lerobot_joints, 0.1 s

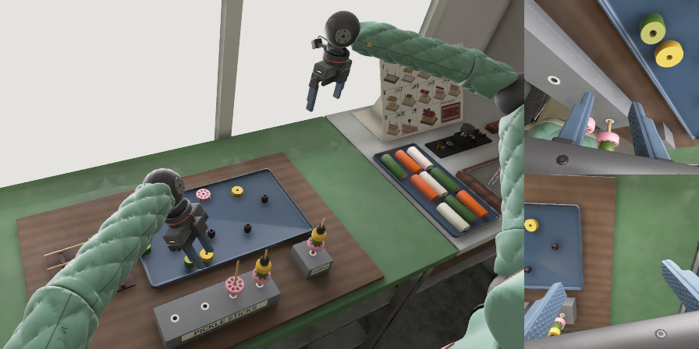R joints 131 50 -112 95 -64 98 -138, 763 -337 1197, 0 0 -100, 0 -100 0, 110. L joints 119 45 -117 108 135 -82 79, 660 163 992, -42 -22 -88, 46 -89 0, 41. Torso joints 542. Base. Camera 208 533 1809, 48 -56 -67, -68 -72 12
{"right_j1.pos": 130.7, "right_j2.pos": 50.4, "right_j3.pos": -111.9, "right_j4.pos": 95.0, "right_j5.pos": -64.5, "right_j6.pos": 98.1, "right_j7.pos": -138.4, "right_grip.pos": 100, "left_j1.pos": 118.5, "left_j2.pos": 44.7, "left_j3.pos": -117.1, "left_j4.pos": 107.8, "left_j5.pos": 135.2, "left_j6.pos": -82.3, "left_j7.pos": 79.0, "left_grip.pos": 37, "t1.pos": 542.4, "forward.pos": 0.0, "left.pos": 0.0, "turn_left.pos": 0.0}

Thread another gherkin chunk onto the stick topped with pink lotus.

{"right_j1.pos": 130.7, "right_j2.pos": 50.5, "right_j3.pos": -111.9, "right_j4.pos": 95.2, "right_j5.pos": -64.5, "right_j6.pos": 98.1, "right_j7.pos": -138.4, "right_grip.pos": 100, "left_j1.pos": 115.7, "left_j2.pos": 43.5, "left_j3.pos": -118.0, "left_j4.pos": 102.9, "left_j5.pos": 135.6, "left_j6.pos": -78.9, "left_j7.pos": 81.9, "left_grip.pos": 37, "t1.pos": 543.6, "forward.pos": 0.0, "left.pos": 0.0, "turn_left.pos": 0.0}
